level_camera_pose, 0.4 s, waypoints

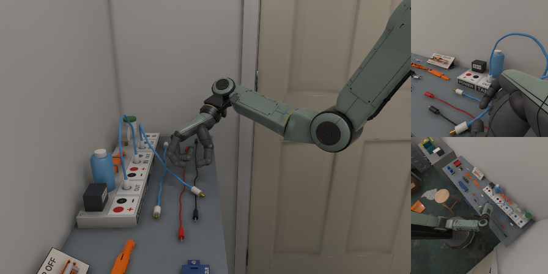R -40 410 794, 7 81 -58, -97 -9 -24, 11, tips 22 35 129, 23 78 130, 8 52 90, -13 48 80. Base. Camera 467, 0 37 93, 100 0 0
R490603448507581442403491476011t500500500i500500500m500500500r500500500 B500500500

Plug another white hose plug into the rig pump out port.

R492607443520583448411493454011r500500499
